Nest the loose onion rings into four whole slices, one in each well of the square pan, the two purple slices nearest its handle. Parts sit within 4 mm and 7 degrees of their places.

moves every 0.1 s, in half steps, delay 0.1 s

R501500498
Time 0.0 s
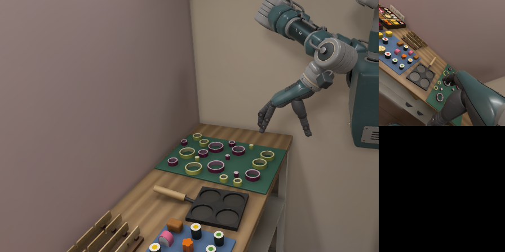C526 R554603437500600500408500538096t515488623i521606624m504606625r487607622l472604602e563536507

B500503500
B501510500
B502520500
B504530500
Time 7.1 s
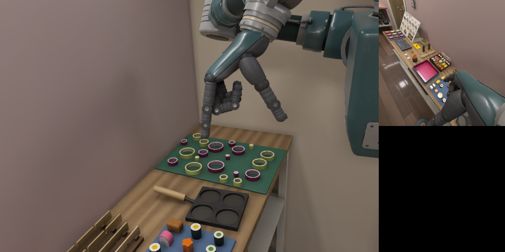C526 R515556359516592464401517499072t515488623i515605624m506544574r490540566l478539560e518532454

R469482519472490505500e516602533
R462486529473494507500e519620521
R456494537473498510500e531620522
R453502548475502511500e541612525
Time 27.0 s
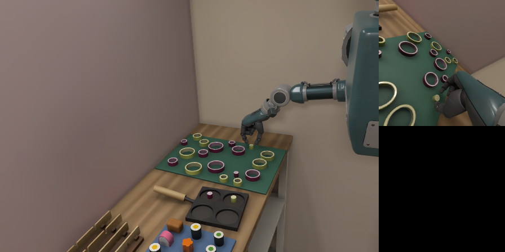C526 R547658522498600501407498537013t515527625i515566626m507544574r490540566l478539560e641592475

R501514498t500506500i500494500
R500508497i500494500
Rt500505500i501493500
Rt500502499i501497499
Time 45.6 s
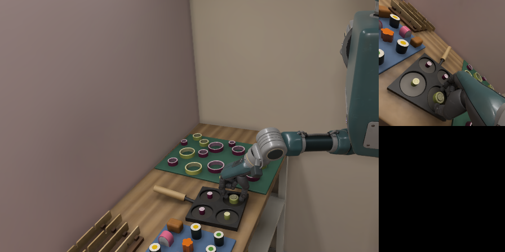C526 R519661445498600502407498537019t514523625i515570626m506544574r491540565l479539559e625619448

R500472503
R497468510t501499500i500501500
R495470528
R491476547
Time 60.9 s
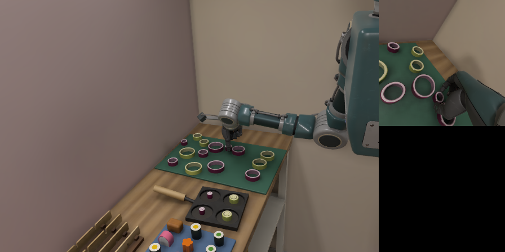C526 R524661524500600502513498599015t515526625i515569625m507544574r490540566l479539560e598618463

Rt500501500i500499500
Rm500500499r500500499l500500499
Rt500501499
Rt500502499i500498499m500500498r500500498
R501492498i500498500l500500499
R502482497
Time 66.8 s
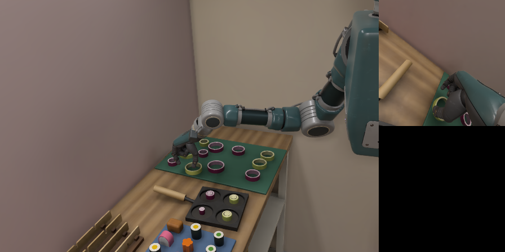C526 R482652485499600501411499546028t515517624i515577625m507544574r490540566l479539560e587612472

R457506570
R464508558
R474506540500500503500
R484504526
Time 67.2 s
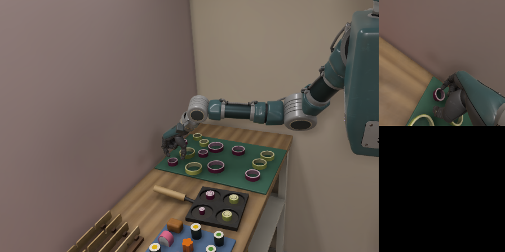C526 R472654501499600501411498546028t515517624i515577625m507544574r490540566l479539560e576607475

R493500513
R499500502
hold
hold
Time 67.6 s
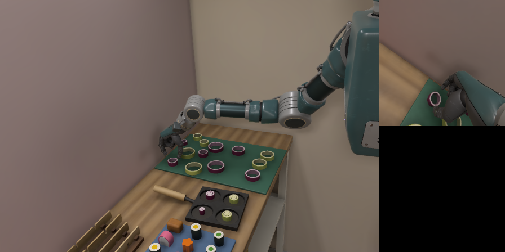C526 R469654505498600501411498546028t515517624i515577625m507544574r490540566l479539560e573606475

R501512498
R501524498
R500526497
R500520497t500504500i500498500
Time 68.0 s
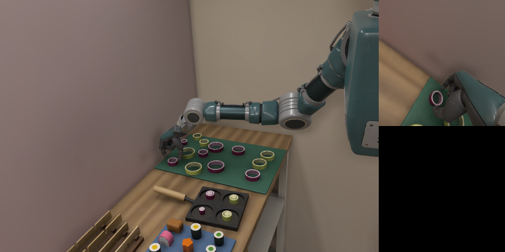C526 R469658505498600501411498546028t515517624i515577625m507544574r490540566l479539560e573606475

R500512497t500506500i500496500
R502508497i500496500
Rt500504500i500496500
Rt501500500i500499500
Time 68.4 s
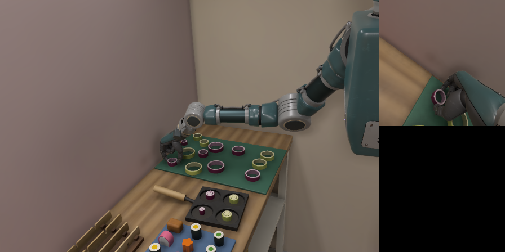C526 R469661505498600501411497546022t515522624i515574625m507544574r490540566l479539560e573607474

R501500498r500500499l500500499
Rm499500499
R501498498t499501500i500499500
R501488498r500500499
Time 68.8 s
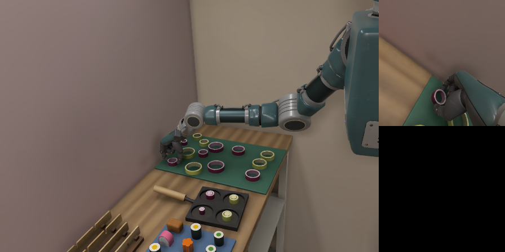C526 R469661505498600501411497546022t515521624i515574625m506544573r490540565l479539559e573607474

R502480497
R503470492t500501500m500500499
R508462486
R518458471
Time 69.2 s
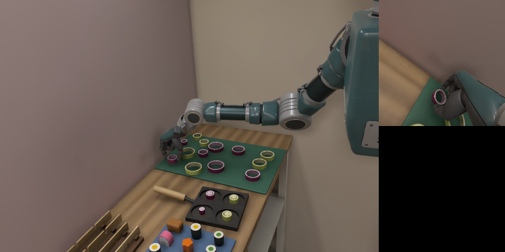C526 R469656505498600501411497546022t514522624i515574625m506544572r490540565l479539559e573607475

R529462452
R541472433
R548484419e550516496
R552492414l500500499e550516492
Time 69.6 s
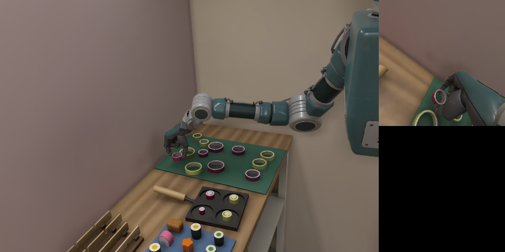C526 R476649493497600501411497546022t514522624i515574625m506544572r490540565l479539559e581609475

R553494415
R553498412
R551502411
R551506411
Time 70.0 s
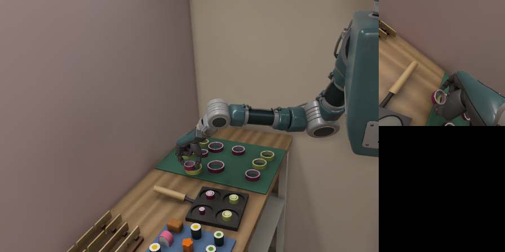C526 R488649475497600501411497546022t514522624i515574625m506544572r490540565l478539558e592613471

R551508416
R546508425
R539510435
R528510451
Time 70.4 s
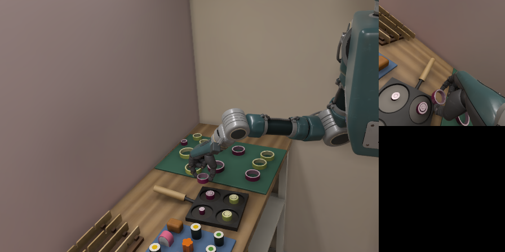C526 R498650457497600501411497546022t514522624i515574625m506544572r490540564l478539558e601617464

R518506468
R509502484
hold
hold
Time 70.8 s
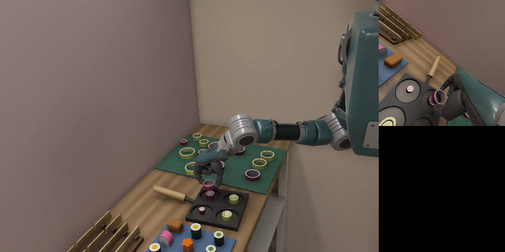C526 R502651452498600501411497546022t514522624i515574625m506544572r490540564l478539558e604619461

R501516498501500498500
R501530498
R502530497t501502500
R502522497
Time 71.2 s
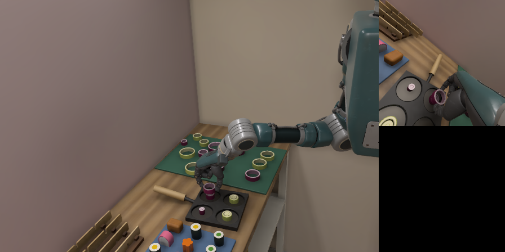C526 R502656452499600501411498546022t514522624i515574625m506544572r490540564l478539558e605619460

R501522498
R498522499t500501500
R500516497t499500500
R500508497t500499500i500501500
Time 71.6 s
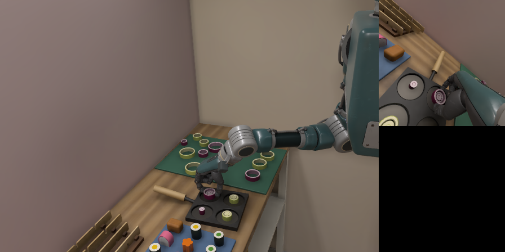C526 R502661452498600501411498546022t515522625i515574625m506544572r490540564l478539558e606620459

R501504498t500498500i500502500
Rt500498500i500503500
Rt500497500i500502500
Ri500499500m500500501r500500501l500500501
R502498497i500499500m500500502
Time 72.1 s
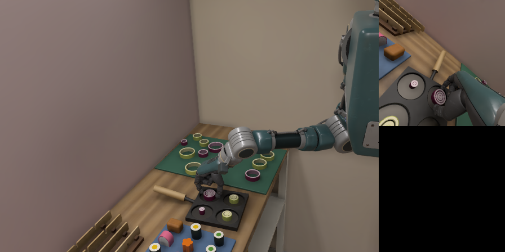C526 R501661452498600501411498546025t515520625i515576625m506544572r490540564l478539558e606620458

R502490497
R501480498t500498500
R500470503
R499466512t500498500i500501500l501500501
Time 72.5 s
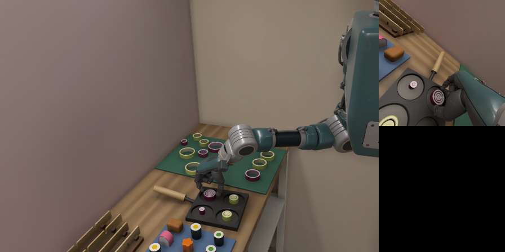C526 R502659452498600501411498546026t515518624i515575625m506544574r490540565l478539559e606620459

R497470532r500500501e497484532
R496478554
R496484578
R493488596
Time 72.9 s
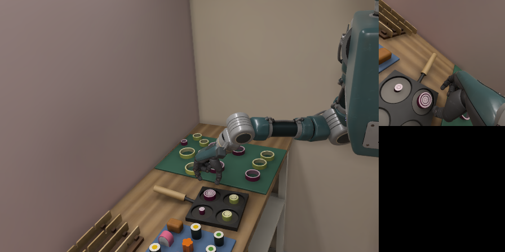C526 R501653461499600501411498546028t515517624i515576625m506544574r490540566l479539560e605617465

R491490602
R491492602
R493492603
R494494601
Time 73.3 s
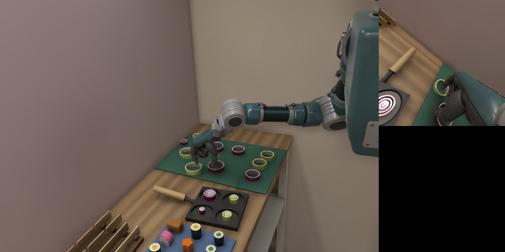C526 R499652484499600501411498546028t515517624i515576625m506544574r490540566l479539560e605610474

R494496601
R494498601
R494498601
R492500600
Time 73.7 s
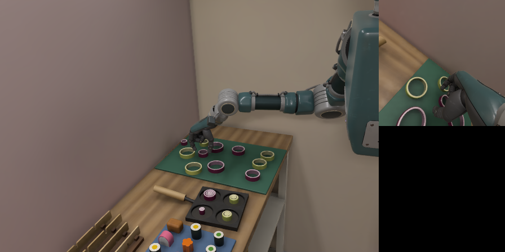C526 R497651507499600501411498546028t515517624i515576625m506544574r490540566l479539560e603604482

R494502601
R494502601499498502500
R492504600
R493504599
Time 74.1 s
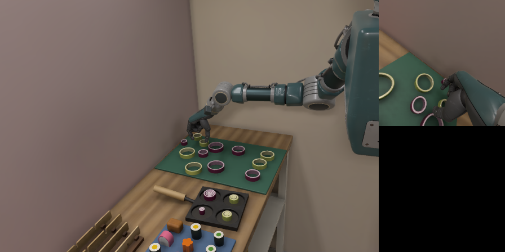C526 R496652530498600500411498545028t515517624i515576625m506544574r490540566l479539560e596598487

R494506587
R495506573
R497506549
R499502532
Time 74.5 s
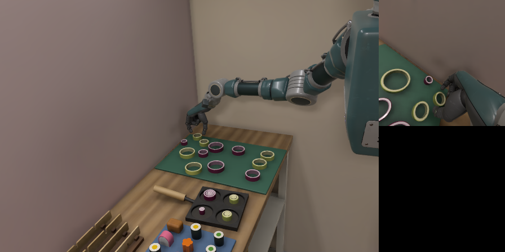C526 R494654549498600500411498545028t515517624i515576625m506544574r490540566l479539560e584594490

R501500513
hold
hold
hold
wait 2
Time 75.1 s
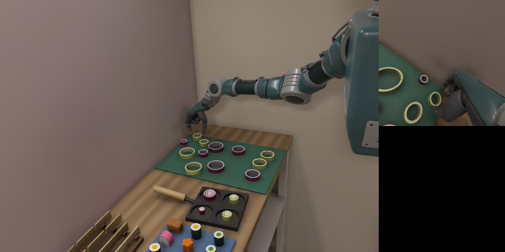C526 R494654552498600501411498545028t515517624i515576625m506544574r490540566l479539560e580592490

R504496498
hold
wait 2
R500512497
R500526497
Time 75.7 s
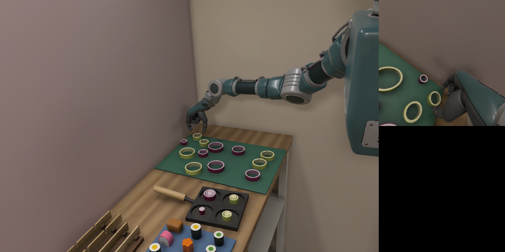C526 R494654553498600501411498546028t515517624i515576625m506544574r490540566l479539560e580592490

R500526497
R500520497t501504500i500497500
R501512496t501506500i500495500
R502506497t500506500i500495500
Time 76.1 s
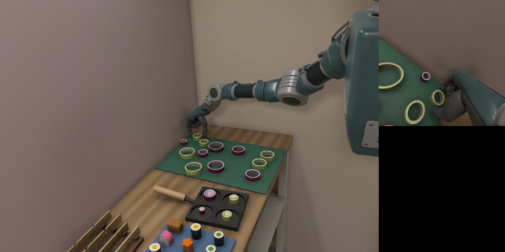C526 R494660553498600501411498545028t515517624i515576625m506544574r490540566l479539560e576593489

Rt500505500i500495500
Rt500501500i500498500
Rm500500499r500500499l500500499
hold
Rr500500498
R501490496m500500499
R502480494
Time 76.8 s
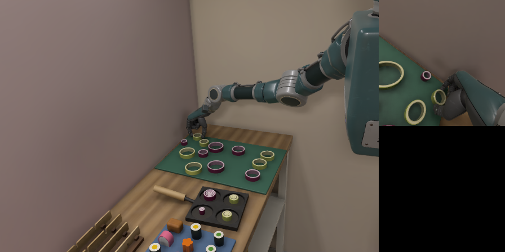C526 R494661553498600501411498546022t515521625i515573626m506544573r490540565l479539559e576593489

R503468492l500500499
R506460485
R510458465
R515462444
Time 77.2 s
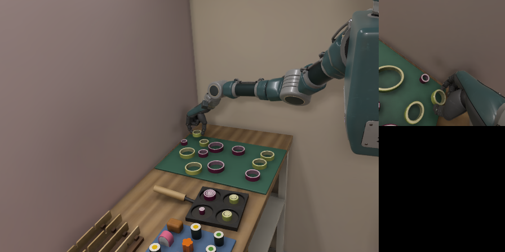C526 R494655551498600501411498546022t515521625i515573626m506544572r490540564l478539558e580593490

R520474421
R524486404500500500500e573508498
R526490398
R525492397500500500500
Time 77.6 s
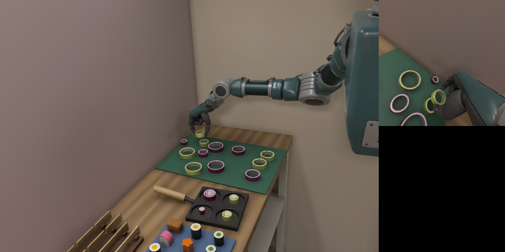C526 R498650536498600501411498546022t515521625i515573626m506544572r490540564l478539558e596595490

R523494396
R525496397
R526496398
R525498397
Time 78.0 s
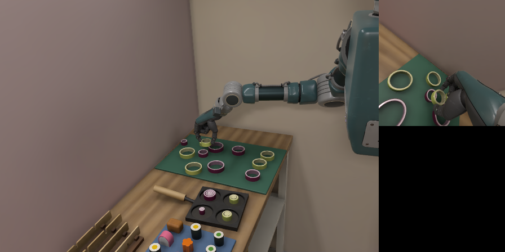C526 R503649514498600502411497546022t515521625i515573626m506544572r490540564l478539558e608597487

R525500397
R525500397
R525502397
R525502397
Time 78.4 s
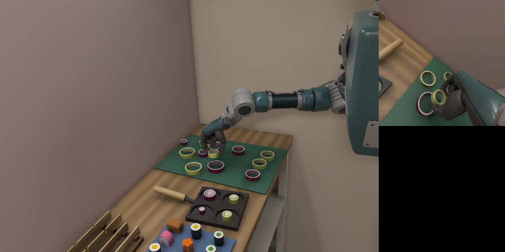C526 R509648491498600501411497546022t515521625i515573626m506544572r490540564l478539558e615601482

R525504397
R526506398
R526506398
R525506400
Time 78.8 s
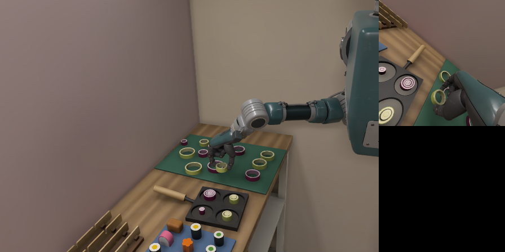C526 R514649469498600501411497545022t515521625i515573626m506544572r490540564l478539558e619608473

R521508409
R519508422
R515506444
R508504464
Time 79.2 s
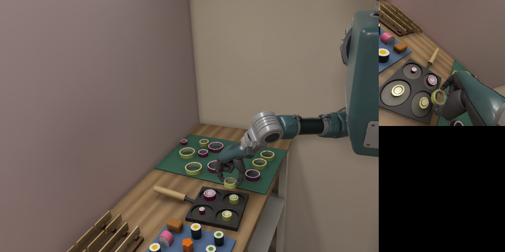C526 R519651450498600501411498545022t515521625i515573626m506544572r490540564l478539558e621614462

R506504482
hold
hold
hold
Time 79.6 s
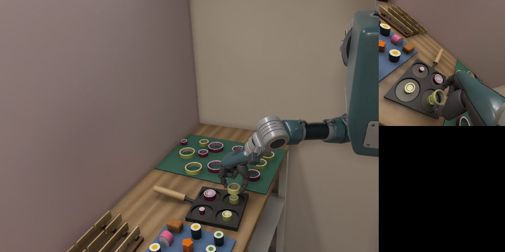C526 R520651445498600501411498545022t515521625i515573626m506544572r490540564l478539558e622615459

hold
hold
R498500499
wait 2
R500500497
hold
R500502497
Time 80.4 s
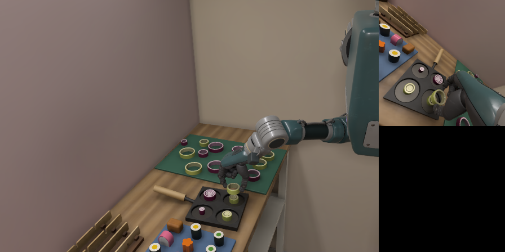C526 R520652445498600501411498545022t515521625i515573626m506544572r490540564l478539558e622615459

R501514496
R501528496e503500500
R501528496e504500501
R501522498e504500498
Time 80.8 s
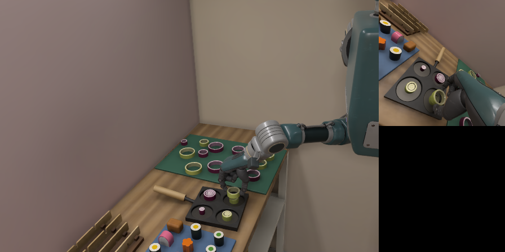C526 R520656445498600501411498545022t515521625i515573626m506544572r490540564l478539558e622616459

R501522498e503500495
R500522497i500499500e502500497
R500518497t500501500e501500498
R501510498t500499500i500501500e501500498
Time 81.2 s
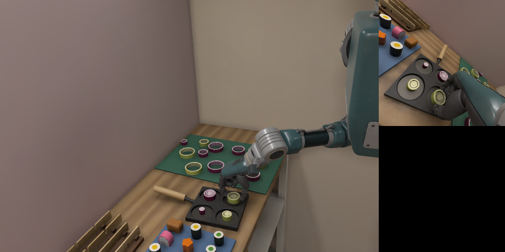C526 R520660445498600501411498545022t515521625i515573626m506544572r490540564l478539558e623616458

R501504498t500498500i500501500e501498498
Rt500497500i500502500e500498500
Rt500497500i500503500
Rt500498500i500502500m500500501r500500501l500500501
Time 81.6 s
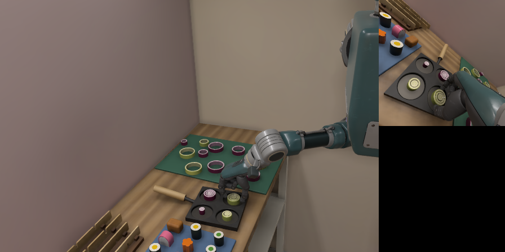C526 R520661445498600501411498545025t515519625i515574626m506544572r490540564l478539558e623616458

R501498498
R501490498t500498500
R501480498t500498500
R499472502t500499500
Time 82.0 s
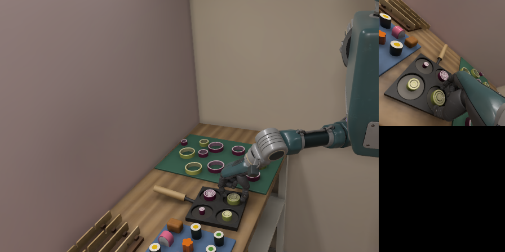C526 R520660445498600501411498545027t515518625i515576626m506544573r490540565l478539559e623616458

R497468510t500499500i500501500m500500501
R493472530503496500500r500500501
R488478551500492500500l501500501
R485484573500490500500
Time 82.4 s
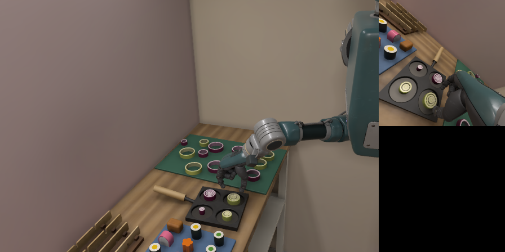C526 R519654450498600501410498543028t515517625i515577626m506544574r490540565l478539559e622615461

R481488588500488500500e495452573
R480490594500486500500e494446574
R478492595500486500500e492446566
R480494594500488500500
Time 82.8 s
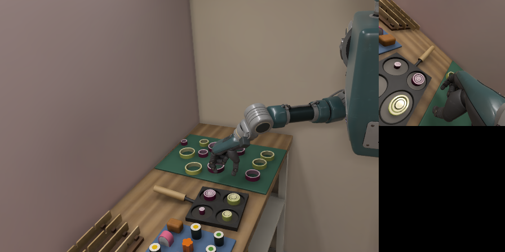C526 R515652469498600501406498535028t515517625i515577626m506544574r490540566l479539560e620605476

R481494595500488500500
R481494595502486501500
R481496595500486503500
R480500594499488502500
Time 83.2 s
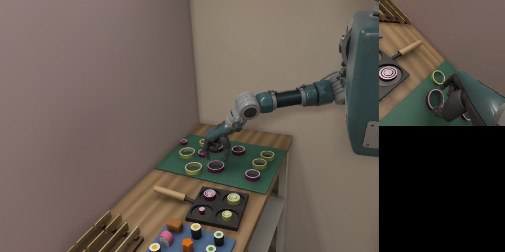C526 R510651491498600501403498525028t515517625i515577626m506544574r490540566l479539560e617595487

R481500592500488500500
R481500592500486500500
R482502593500486500500
R482506593500486500500
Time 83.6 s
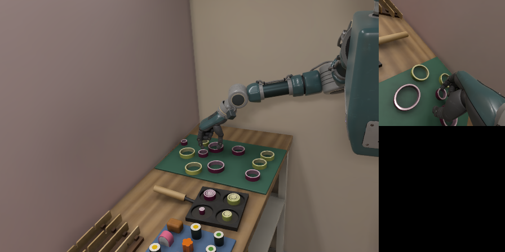C526 R506652512498600500401498516028t515517625i515577626m506544574r490540566l479539560e611588493

R482506590502486501500
R483506582502488501500
R485506568500490500500
R491504547500492500500
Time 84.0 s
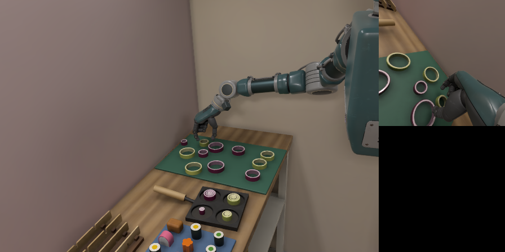C526 R502654532498600500400498507028t515517625i515577626m506544574r490540566l479539560e599589495

R495502528502496501500
R499500512
hold
hold
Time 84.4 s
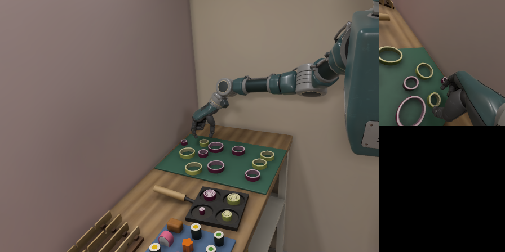C526 R500654538498600500400498504028t515517625i515577626m506544574r490540566l479539560e592589494

hold
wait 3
R503496495
hold
hold
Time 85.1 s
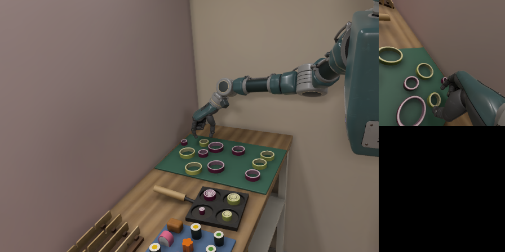C526 R500654538498600500400498504028t515517625i515577626m506544574r490540566l479539560e592589494

hold
R501514498
R503528500
R501528498
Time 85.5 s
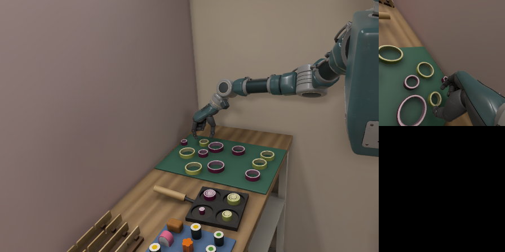C526 R501656538498600500400498504028t515517625i515577626m506544574r490540566l479539560e592590494

R502520497t500504500i499496500
R502512497t500506500i499494500
R501508496i500494500
Rt500505500i500493500
